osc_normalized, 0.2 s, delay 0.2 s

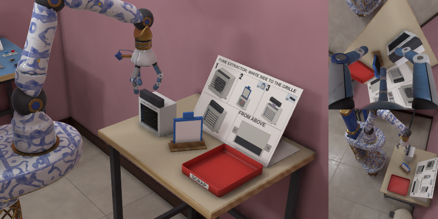R 476 -24 1015, 0 -1 -100, 91 42 -1, 68, tips 0 -47 147, 34 20 147, -34 20 147. Base. Camera -270 -1384 1736, 46 75 -47, 85 -52 0

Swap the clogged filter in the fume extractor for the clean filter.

[0.103, 0.094, -0.084, -0.002, -0.005, -0.144, 0.32, 0.000, 0.041, 0.005, 0.026, 0.011, 0.004, -0.026, 0.012, 0.004, 0.000, 0.000, 0.000]
